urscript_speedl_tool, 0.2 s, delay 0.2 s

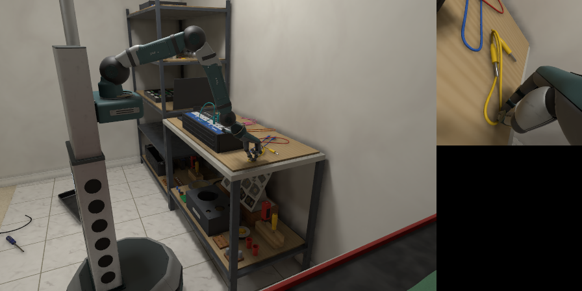R 168 529 1247, 12 98 -18, 93 -5 35, 0, tips 16 41 123, 16 55 125, 7 43 74. Base. Camera 1339, 0 35 94, 100 0 0

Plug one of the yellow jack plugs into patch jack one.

speedl(in_tool([-0.082, -0.163, 0.009, 0.05, 0.12, 0.41]), a=5)
rq_move(251)
set_thumb([-0.002, -0.008, 0.000])
set_index([0.005, 0.004, 0.001])
set_middle([0.000, 0.000, 0.000])
set_base([0.000, 0.000, 0.00])
